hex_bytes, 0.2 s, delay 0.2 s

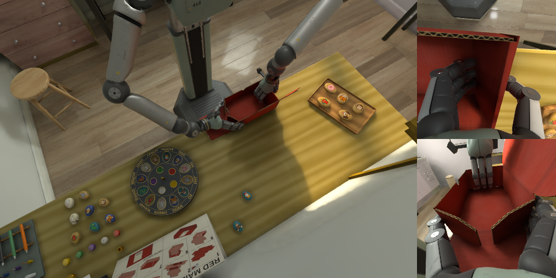R 89 936 476, 86 20 48, 48 3 -88, 126, tips 0 -86 139, 23 83 140, 0 81 142, -23 81 142. L 264 948 580, 3 100 2, 88 -4 47, 38, tips 0 29 144, 23 -27 146, 0 -27 146, -23 -27 146. Base. Camera 976, -3 94 34, 100 4 0

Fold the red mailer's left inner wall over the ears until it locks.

8008008008008008000008007E87F78008008008008097F680080080080881A7FC9157FC7FFC0E8007EC80080081080080081B800800800800800800800
